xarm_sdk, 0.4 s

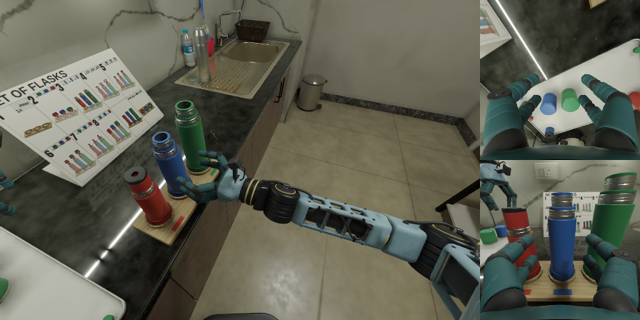R 441 104 994, 42 91 0, 91 -42 0, 75, tips 19 -46 131, 19 45 131, -19 46 131, -19 -46 131. L 335 456 1044, 0 -1 -100, -78 -63 0, 61, tips 19 39 131, 19 -38 131, -19 -38 131, -19 38 131. Base. Camera 132 -1 1368, 68 -2 -74, -3 -100 0
right.set_servo_cartesian([440.6, 103.7, 994.1, 172.6, -89.8, 72.4])
right.set_gripper_position(570)
right.move_thumb(18.6, -45.7, 130.8)
right.move_index(18.6, 45.4, 130.7)
right.move_middle(-18.6, 45.6, 130.9)
right.move_ring(-18.6, -45.8, 131.3)
left.set_servo_cartesian([334.8, 455.6, 1043.9, 179.8, -0.4, -51.0])
left.set_gripper_position(461)
left.move_thumb(19.0, 38.7, 130.7)
left.move_index(18.6, -38.1, 131.0)
left.move_middle(-18.6, -38.5, 130.7)
left.move_ring(-18.6, 38.4, 131.0)
base.move(0.0, 0.0, 0.0)

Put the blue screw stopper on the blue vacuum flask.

right.set_servo_cartesian([445.3, 102.2, 996.2, 167.8, -89.9, 76.9])
right.set_gripper_position(572)
right.move_thumb(18.6, -45.8, 130.6)
right.move_index(18.6, 45.8, 130.6)
right.move_middle(-18.6, 45.9, 130.7)
right.move_ring(-18.6, -45.8, 131.4)
left.set_servo_cartesian([274.5, 578.4, 1018.8, 180.1, 0.3, -23.7])
left.move_thumb(18.7, 39.2, 130.5)
left.move_index(18.6, -37.7, 131.0)
left.move_middle(-18.6, -38.7, 130.6)
left.move_ring(-18.6, 38.9, 130.9)
